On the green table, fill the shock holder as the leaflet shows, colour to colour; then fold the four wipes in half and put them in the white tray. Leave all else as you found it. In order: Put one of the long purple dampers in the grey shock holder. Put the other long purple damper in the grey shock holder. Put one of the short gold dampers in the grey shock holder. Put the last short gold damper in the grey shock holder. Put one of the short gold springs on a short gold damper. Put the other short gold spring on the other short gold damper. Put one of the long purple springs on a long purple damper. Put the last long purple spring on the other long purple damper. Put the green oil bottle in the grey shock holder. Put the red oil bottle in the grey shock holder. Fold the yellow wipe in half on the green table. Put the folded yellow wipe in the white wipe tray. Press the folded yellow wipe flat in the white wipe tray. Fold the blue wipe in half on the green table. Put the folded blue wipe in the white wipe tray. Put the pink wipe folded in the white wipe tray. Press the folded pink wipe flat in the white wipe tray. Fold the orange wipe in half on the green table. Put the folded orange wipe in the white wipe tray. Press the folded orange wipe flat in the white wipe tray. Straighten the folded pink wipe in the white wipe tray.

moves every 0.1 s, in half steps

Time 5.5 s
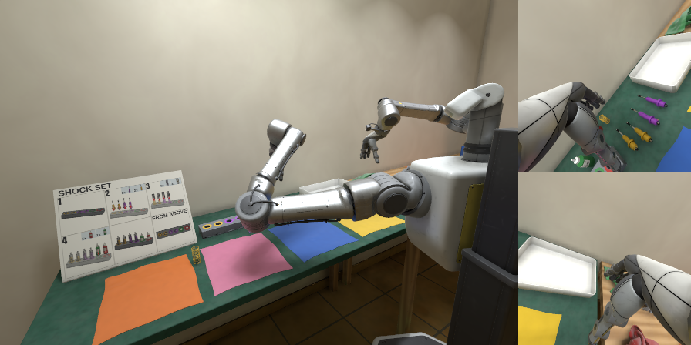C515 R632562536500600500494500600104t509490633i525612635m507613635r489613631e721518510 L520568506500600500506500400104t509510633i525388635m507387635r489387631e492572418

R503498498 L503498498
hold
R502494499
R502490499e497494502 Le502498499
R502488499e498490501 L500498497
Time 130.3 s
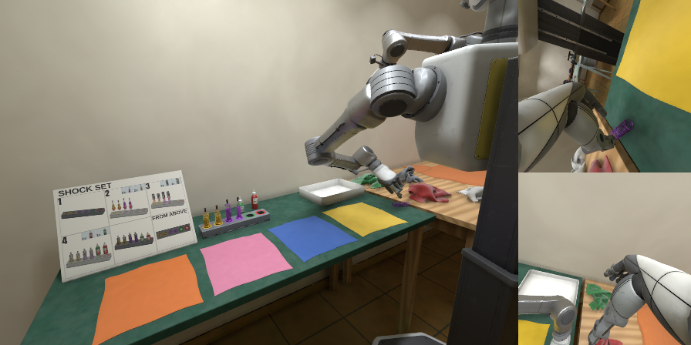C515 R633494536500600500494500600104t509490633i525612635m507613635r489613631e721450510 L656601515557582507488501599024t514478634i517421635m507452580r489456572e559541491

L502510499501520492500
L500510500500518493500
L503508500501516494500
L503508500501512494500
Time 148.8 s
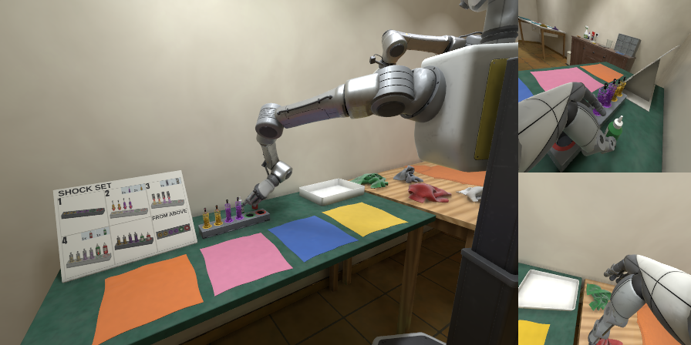C515 R632494536500600500494500600104t509490633i525612635m507613635r489613631e721450510 L478599507425564515519500598029t513480634i516418635m507453580r490456571e511507470

L488510501
L487510502
L487510502
L488508501
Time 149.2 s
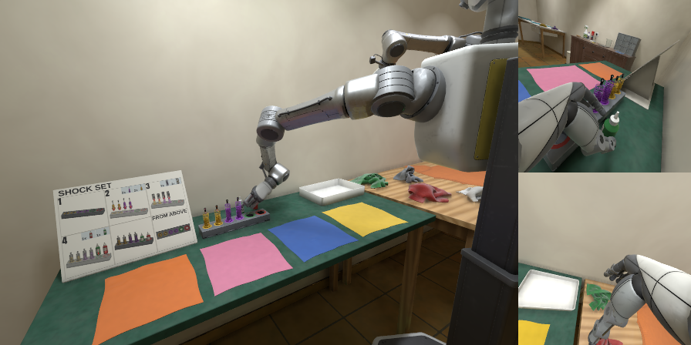C515 R632494536500600500494500600104t509490633i525612635m507613635r489613631e721450510 L475602508425564515519500598029t513480634i516418635m507453580r490456571e512510470

L490506500
L493504500
L497502500
hold
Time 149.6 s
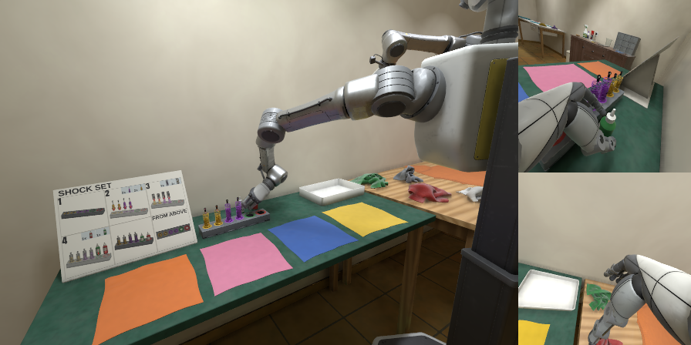C515 R632494536500600500494500600104t509490633i525612635m507613635r489613631e721450510 L473603508425564515519500598029t513480634i516418635m507453580r490456571e512511471

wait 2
Lt500497500i500503500
Lt501495500i500505500
hold
Lt501496500i500505500
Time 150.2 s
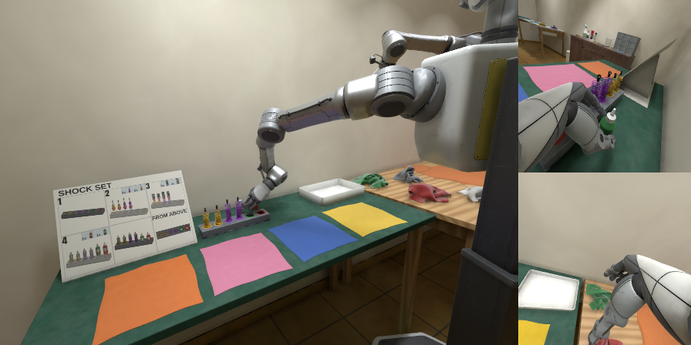C515 R632494536500600500494500600104t509490633i525612635m507613635r489613631e721450510 L473603508425564515519500598023t514477634i516422635m507453580r490456571e512511471

Lt501497500i500505500
Lt501497500i500505500
Lt501497500i500505500
Lt501497500i500505500
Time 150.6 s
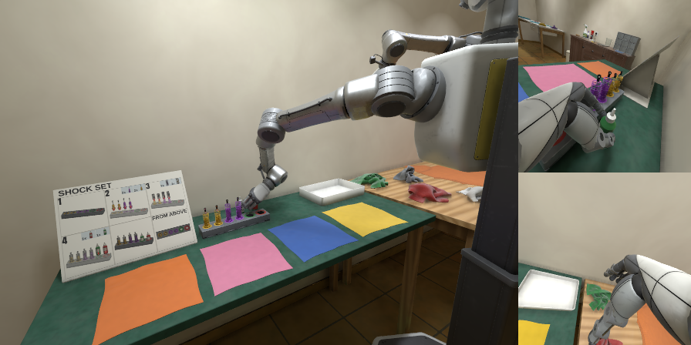C515 R632494536500600500494500600104t509490633i525612635m507613635r489613631e721450510 L473603508425564515519500598017t515473634i517427636m507453580r490456571e512511471

Lt501497500i500505500
Lt500499500i500502499
Lt500495499i500506498m500500499r500500499
Lt500491498i501509497m500500496r500500497
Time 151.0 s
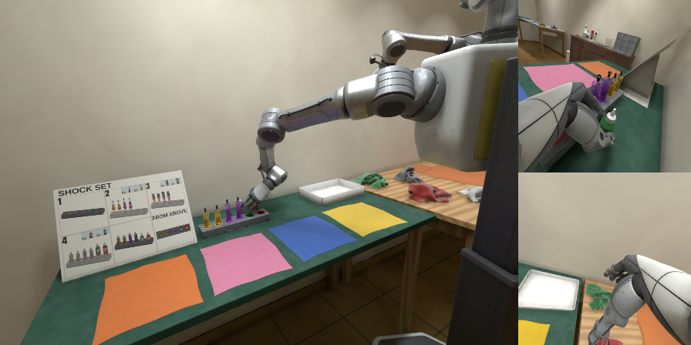C515 R632494536500600500494500600104t509490633i525612635m507613635r489613631e721450510 L473603508425564515519500598016t515473634i516429635m507453580r490456571e512511471

Lt501489497i502511497
Lt501489497r500500497
Lt500489498m500500497r500500497
Lt501490498m500500497r500500497
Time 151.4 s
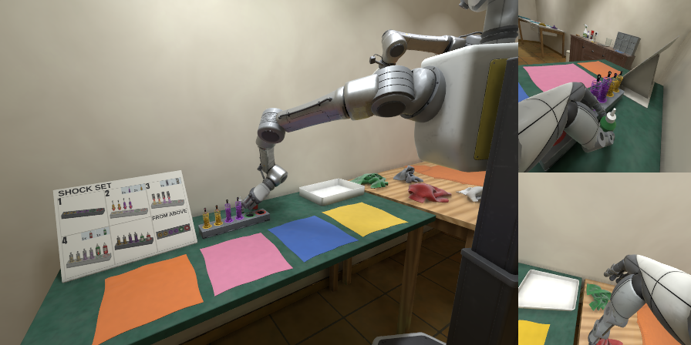C515 R632494536500600500494500600104t509490633i525612635m507613635r489613631e721450510 L473603508425564515519500598014t515471634i517430635m507453576r490456567e512511471

Lt501490498m500500497r500500497
Lt501490498m500500497r500500497
Lt501490498m500500497r500499497
Lt501490498m500500497r500499497
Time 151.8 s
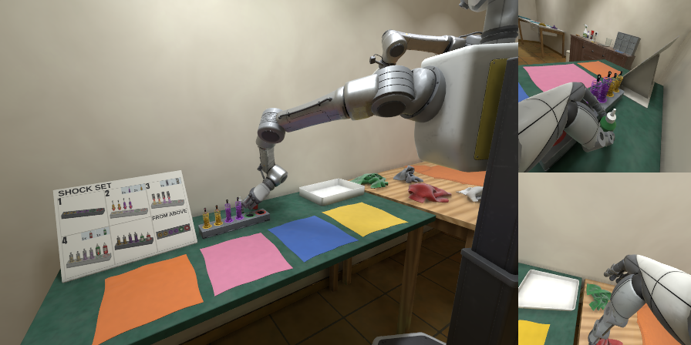C515 R632494536500600500494500600104t509490633i525612635m507613635r489613631e721450510 L473603508425564515519500598014t515471634i517430635m507453572r490456564e512511471

Lt501490498m500500497
Lt501490498m500499497r500499498
hold
L503492498
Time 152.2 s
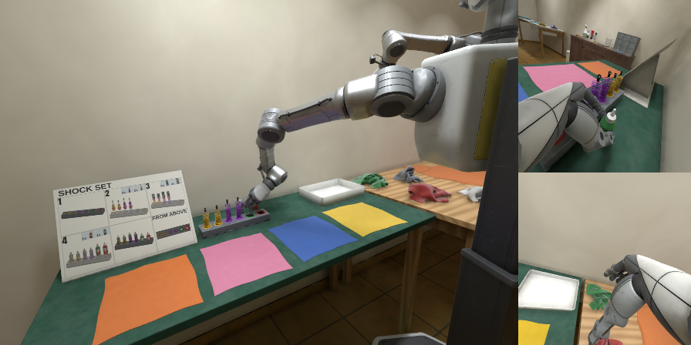C515 R632494536500600500494500600104t509490633i525612635m507613635r489613631e721450510 L473603508425564515519500598014t515471634i517430635m507452568r489455561e512511471

L503486498t501490498m500499499r499499499
L502478499
L502472499
L503466498
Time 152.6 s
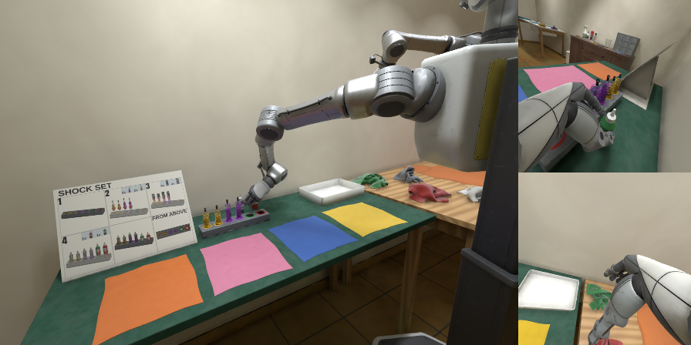C515 R632494536500600500494500600104t509490633i525612635m507613635r489613631e721450510 L473600508425564515520500598015t515471634i517430635m507451567r489454560e511508470

L502462496
L507460492
L512456489e492470496
L520464480e492470493
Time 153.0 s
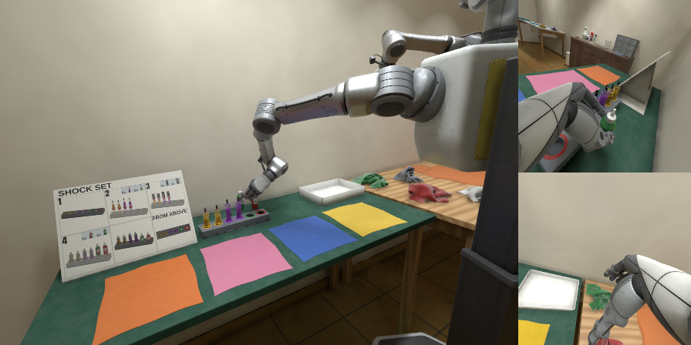C515 R632494536500600500494500600104t509490633i525612635m507613635r489613631e721450510 L474591507425564515520500598015t515471634i517430635m507451567r489454560e508501468

L526480468
L530492463
L528498464
L525498467
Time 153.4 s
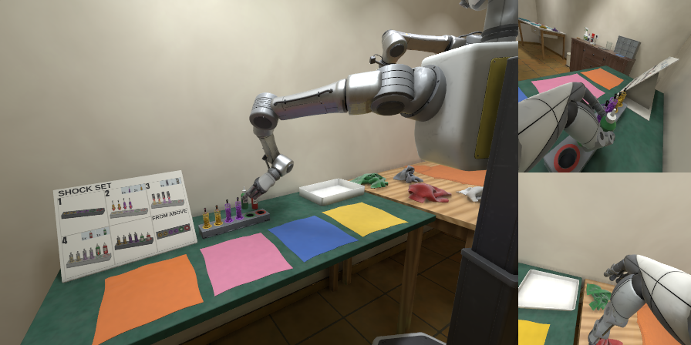C515 R632494536500600500494500600104t509490633i525612635m507613635r489613631e721450510 L480589500425564515520500598015t515471634i517430635m507451567r489454560e506498464

L520498470
L517500475
L514506482
L511510487
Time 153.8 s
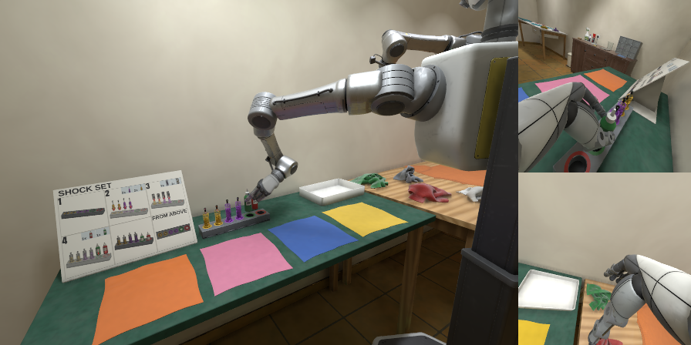C515 R632494536500600500494500600104t509490633i525612635m507613635r489613631e721450510 L483590495425564515520500598015t515471634i517430635m507451567r489454560e505498463

L507510490
L504506492
L504500495
hold
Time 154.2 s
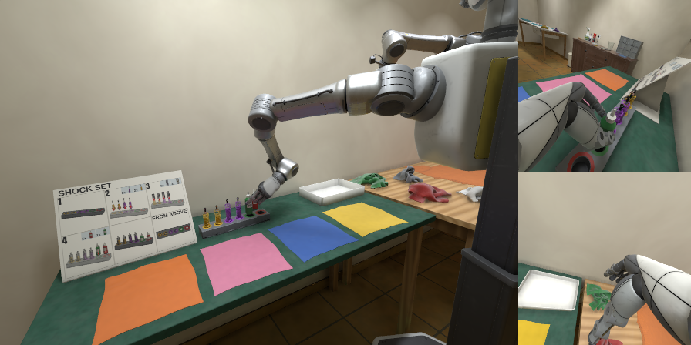C515 R632494536500600500494500600104t509490633i525612635m507613635r489613631e721450510 L484592494425564515520500598015t515471634i517430635m507451567r489454560e505499463

hold
hold
L503502500
L504508502
L503512500
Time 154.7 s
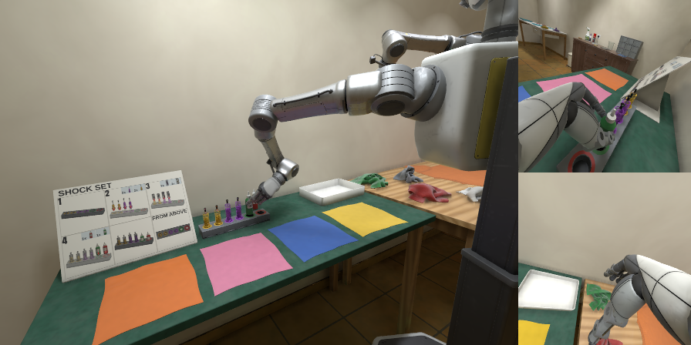C515 R632494536500600500494500600104t509490633i525612635m507613635r489613631e721450510 L484593494425564515519500598015t515471634i517430635m507451567r489454560e506500463

L502512499
L502512499
L503512498
L503512498
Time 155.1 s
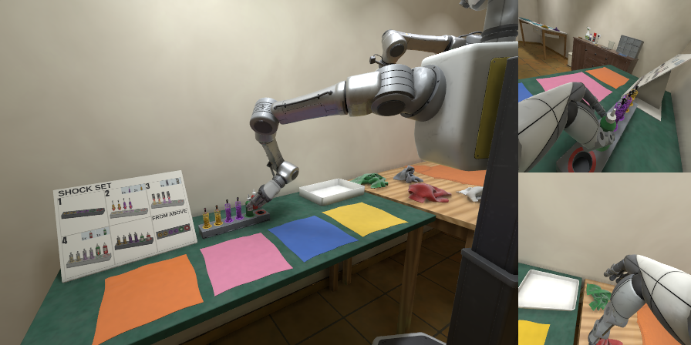C515 R632494536500600500494500600104t509490633i525612635m507613635r489613631e721450510 L484597494425564515519500598015t515471634i517430635m507451567r489454560e506503464

L502512499
L502512499
L502510499
L503510498
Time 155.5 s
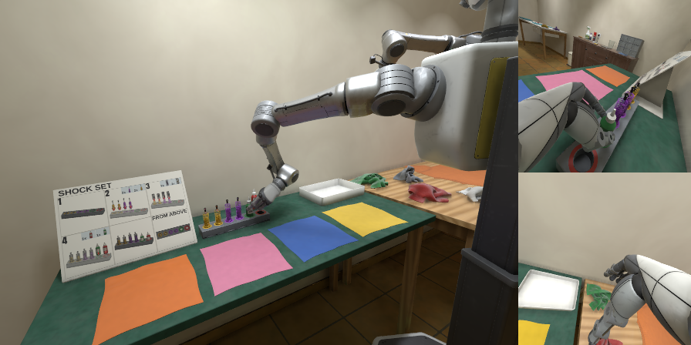C515 R632494536500600500494500600104t509490633i525612635m507613635r489613631e721450510 L484600495425564515519500598015t515471634i517430635m507451567r489454560e507505465

L503508498
Lt502489498i500510498
L500498497
hold
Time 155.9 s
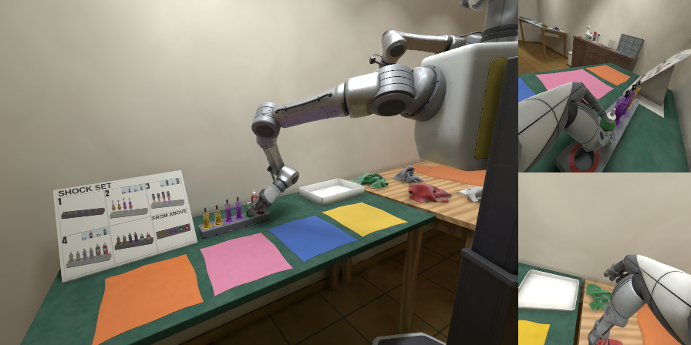C515 R632494536500600500494500600104t509490633i525612635m507613635r489613631e721450510 L484601494425564515519500598014t515471634i516429635m507451567r489454560e508506465

hold
Lt501493498i501508498
Lt500498499i500503499
Lt500501500i500499500
hold
Li500499500
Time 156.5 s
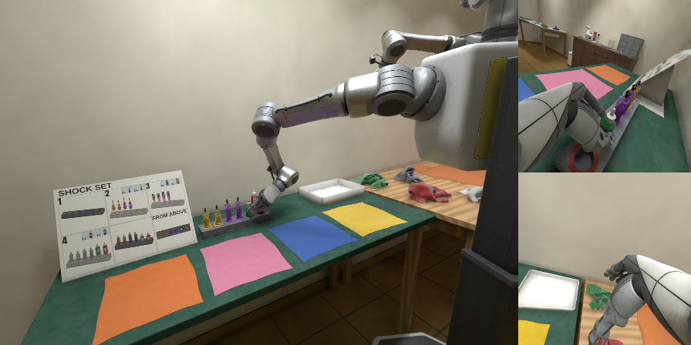C515 R632494536500600500494500600104t509490633i525612635m507613635r489613631e721450510 L484601494425564515519500598017t515473634i516427636m507451567r489454560e508506465

Lt500501500i500499500
Lt499503500i500497500
Lt499506500i500493500m500501504r500501503
Lt499507500i500492500m500502507r500501506
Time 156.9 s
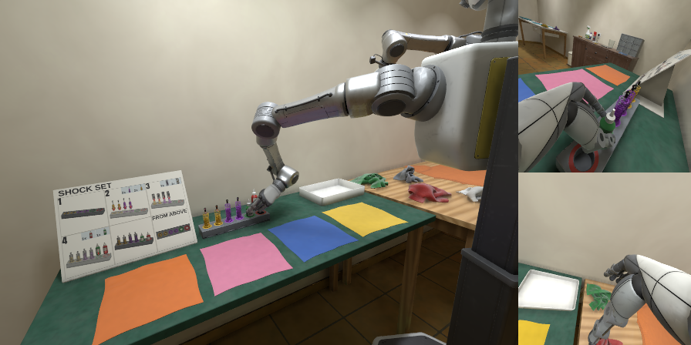C515 R632494536500600500494500600104t509490633i525612635m507613635r489613631e721450510 L484601494425564515519500598023t514476634i516422636m507452569r489454562e508506465

Lt499505500i500495500m500501509r500501507
Lm500501508r501501506
Lm500500506r501501505
Lr500501504
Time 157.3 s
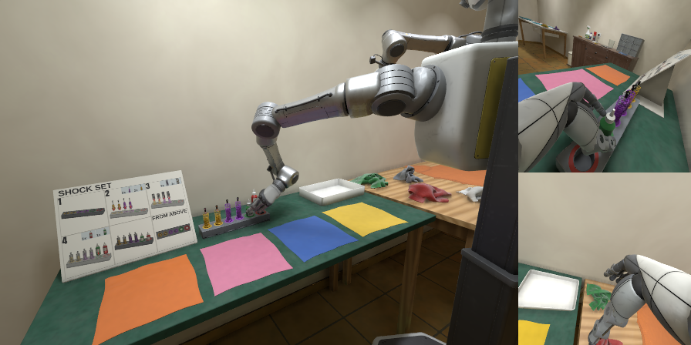C515 R632494536500600500494500600104t509490633i525612635m507613635r489613631e721450510 L484601494425564515519500598028t514480634i516419636m507453579r489456569e508506465

hold
Lr500501501
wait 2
L509492496m500500501
L517484493
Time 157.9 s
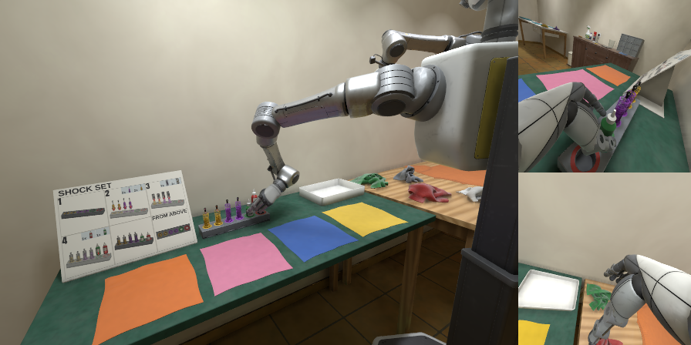C515 R632494536500600500494500600104t509490633i525612635m507613635r489613631e721450510 L485600494425564515520500598028t514480634i516419636m507453580r489457571e508506465

L523478491
L527476493
L534476505
L537478517
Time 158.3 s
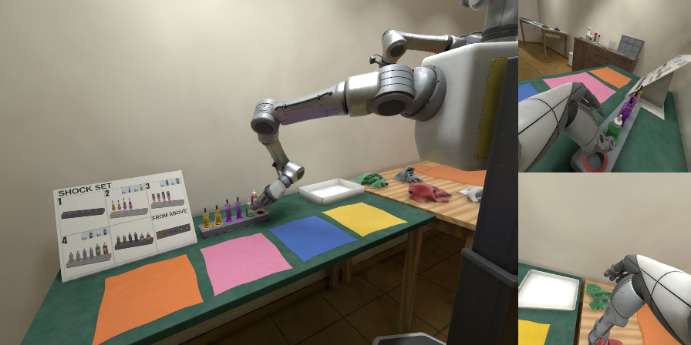C515 R632494536500600500494500600104t509490633i525612635m507613635r489613631e721450510 L491596494425564515520500598028t514480634i516419636m507453580r489457571e507503465

L540482528
L539484533500502500500
L533486542500510500500
L527490547500518500500
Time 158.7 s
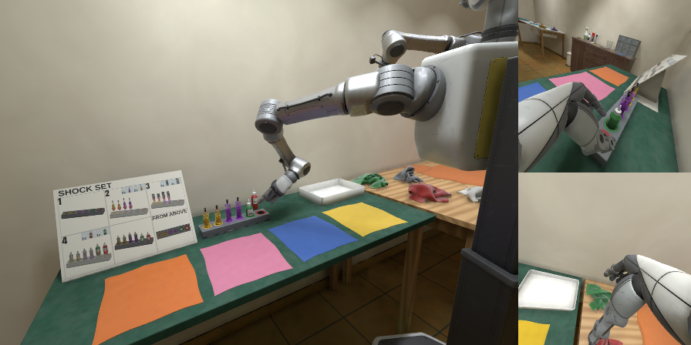C515 R632494536500600500494500600104t509490633i525612635m507613635r489613631e721450510 L499593503426565519525500597028t514480634i516419636m507453580r489457571e511503470

L519492550501524502500
L513492552501528502500
L506494552500530500500
L499494553500530500500
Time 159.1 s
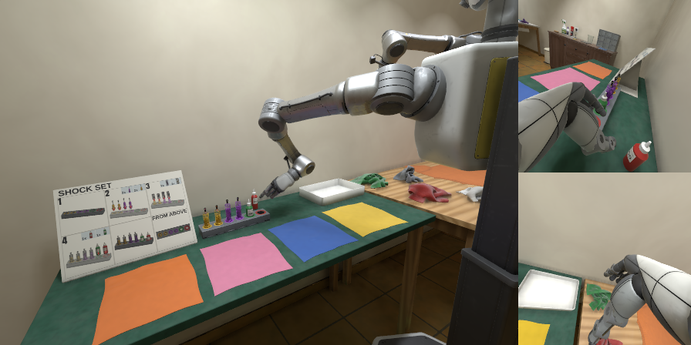C515 R632494536500600500494500600104t509490633i525612635m507613635r489613631e721450510 L501592516431565534544500590028t514480634i516419636m507453580r489457571e514502475

L492496550500528500500
L486498545500524500500
L483506535501518502500
L480514524501514502500
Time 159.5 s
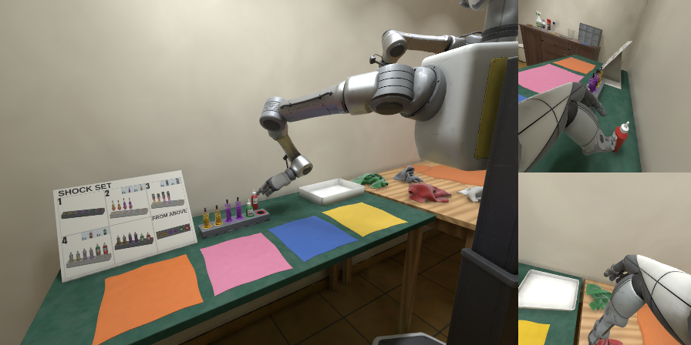C515 R632494536500600500494500600104t509490633i525612635m507613635r489613631e721450510 L498593526437564544558500581028t514480634i516419636m507453580r489457571e515501477

L481518514500510500500
L483518507
L488514504502504499500
L492508503
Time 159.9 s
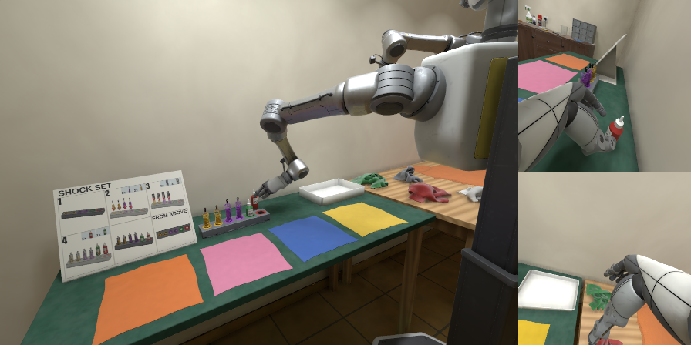C515 R632494536500600500494500600104t509490633i525612635m507613635r489613631e721450510 L494597528440564547562500579028t514480634i516419636m507453580r489457571e516503477

L494502499
hold
hold
hold
L498502501
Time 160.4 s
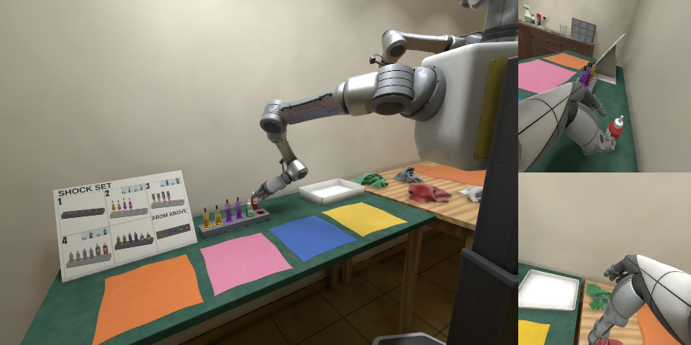C515 R632494536500600500494500600104t509490633i525612635m507613635r489613631e721450510 L493598528440564547562500579028t514480634i516419636m507453580r489457571e515504476

L495506504
L494508505
L492508506
L492508506
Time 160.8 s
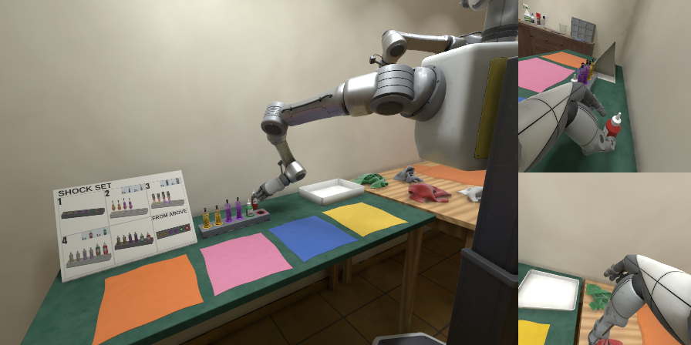C515 R632494536500600500494500600104t509490633i525612635m507613635r489613631e721450510 L491600530440564547562500579028t514480634i516419636m507453580r489457571e516506477

L490506507
L492506506
L494506505
L494506505
